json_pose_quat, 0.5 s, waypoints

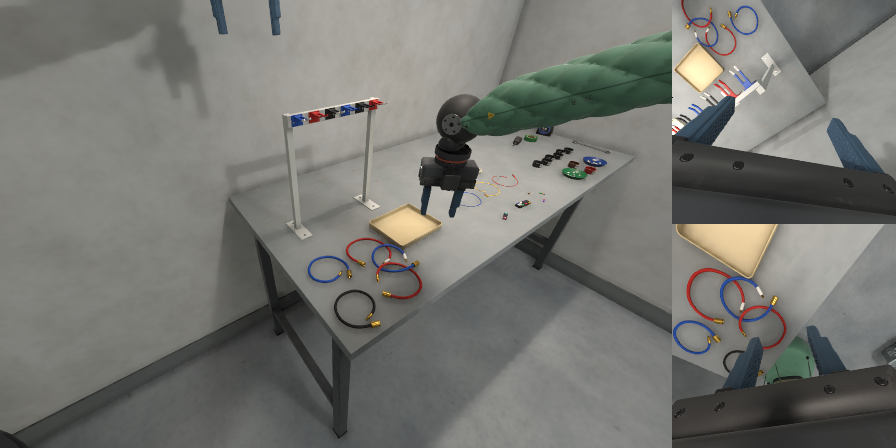R 751 -63 195, 0 0 -100, 11 -99 0, 53. L 797 380 540, 0 0 -100, 0 100 0, 110. Camera 147 25 574, 78 20 -60, 25 -97 0
{"right": {"position": [0.751, -0.063, 0.195], "rotation": [0.001, 0.999, 0.054, 0.001], "gripper": 0.053}, "left": {"position": [0.797, 0.380, 0.540], "rotation": [0.001, 0.000, -1.000, 0.001], "gripper": 0.110}}

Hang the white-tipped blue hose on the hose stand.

{"right": {"position": [0.735, -0.023, 0.124], "rotation": [0.002, 0.972, -0.235, -0.001], "gripper": 0.040}, "left": {"position": [0.798, 0.380, 0.540], "rotation": [0.000, 0.000, -1.000, 0.000]}}
